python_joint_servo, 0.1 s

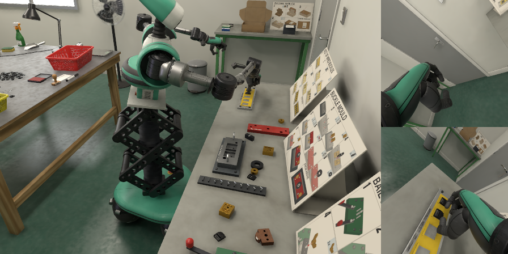R joints 84 22 -80 82 86 -56 -17, 545 62 34, 0 0 -100, 31 95 1, 13, tips 17 27 107, 18 67 107, 6 44 74, -10 40 66, -22 39 59. L joints 79 117 -80 133 38 -34 51, 442 468 128, 37 24 -90, -92 -4 -39, 14, tips 17 -27 106, 17 -67 108, 6 -44 74, -10 -40 66, -21 -39 60. Torso joints 221. Base. Camera 92 -1482 731, 7 86 -51, 100 -8 -1
right.servo_j([1.465, 0.390, -1.390, 1.425, 1.499, -0.985, -0.295])
right.gripper.move(0.013)
right.move_thumb(0.017, 0.027, 0.107)
right.move_index(0.018, 0.067, 0.107)
right.move_middle(0.006, 0.044, 0.074)
right.move_ring(-0.010, 0.040, 0.066)
right.move_little(-0.022, 0.039, 0.059)
left.servo_j([1.386, 2.043, -1.392, 2.319, 0.659, -0.590, 0.894])
left.gripper.move(0.014)
left.move_thumb(0.017, -0.027, 0.106)
left.move_index(0.017, -0.067, 0.108)
left.move_middle(0.006, -0.044, 0.074)
left.move_ring(-0.010, -0.040, 0.066)
left.move_little(-0.021, -0.039, 0.060)
torso.move(0.221)
base.move(0.000, 0.000, 0.000)

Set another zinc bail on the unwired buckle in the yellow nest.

right.servo_j([1.471, 0.393, -1.386, 1.432, 1.501, -0.992, -0.289])
right.gripper.move(0.008)
right.move_thumb(0.017, 0.032, 0.107)
right.move_index(0.018, 0.063, 0.108)
right.move_little(-0.021, 0.039, 0.059)
